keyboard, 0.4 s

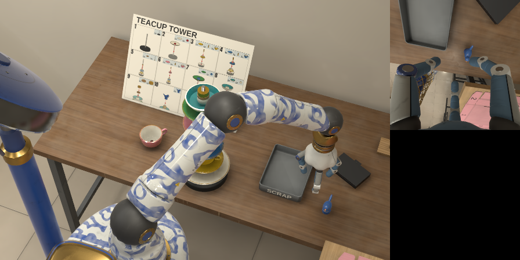R 319 1534 1061, 0 100 0, 77 0 -64, 64, tips 0 -40 147, 34 20 147, -35 20 146. Camera 1686, -1 78 63, 100 2 0

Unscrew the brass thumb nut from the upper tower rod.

> a56 r70 w22 e6
